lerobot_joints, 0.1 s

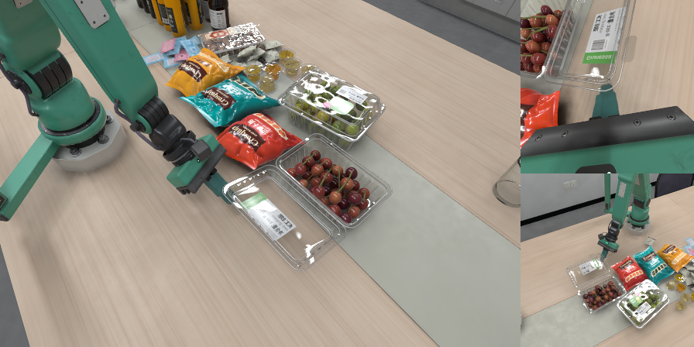R joints 19 20 145 -25 0, 381 -133 43, 61 -21 -76, -33 -94 0, 0. Camera 494 -451 575, -9 58 -81, 99 13 -2
{"j1.pos": 19.2, "j2.pos": 19.8, "j3.pos": 144.7, "j4.pos": -24.9, "j5.pos": 0.0, "grip.pos": 0}

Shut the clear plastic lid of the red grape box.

{"j1.pos": 19.2, "j2.pos": 18.4, "j3.pos": 143.2, "j4.pos": -22.5, "j5.pos": -0.1, "grip.pos": 0}
